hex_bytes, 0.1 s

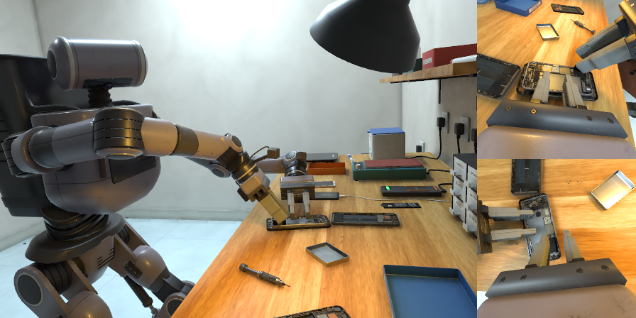R 78 295 805, 56 82 -11, -15 -2 -99, 30. L 134 314 852, -11 47 -88, -99 1 12, 28. Camera 339, -2 18 98, 100 9 0

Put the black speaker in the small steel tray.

7F17F5821800800800AE6800800800800800800B3B
